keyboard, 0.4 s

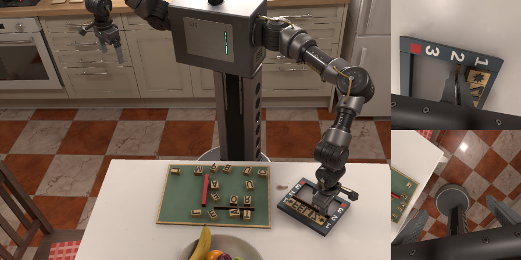R -407 808 1384, 0 100 0, -66 0 75, 110. L 334 1221 885, 0 100 0, -69 0 -72, 5. Camera 1999, -7 66 74, 99 10 0

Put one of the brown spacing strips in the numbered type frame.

L> r3 z15
